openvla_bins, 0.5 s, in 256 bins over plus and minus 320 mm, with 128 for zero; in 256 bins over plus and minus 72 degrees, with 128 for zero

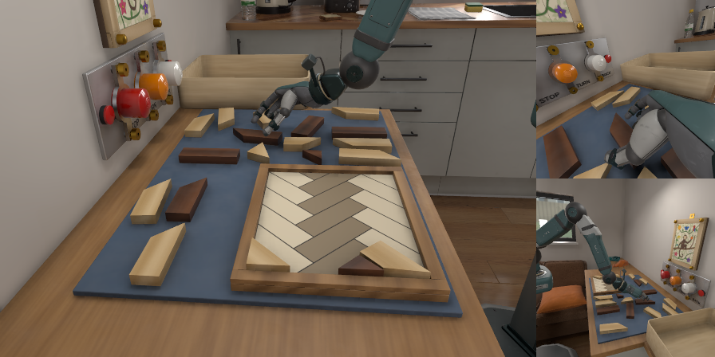R -14 -120 909, -69 71 8, -33 -42 85, 44, tips 15 6 124, 15 87 125, 6 44 74. Base. Camera 382, -2 -88 -48

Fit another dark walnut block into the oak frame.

127 129 131 131 127 128 118 128 128 128 128 128 128 128 128 128 128 128 128
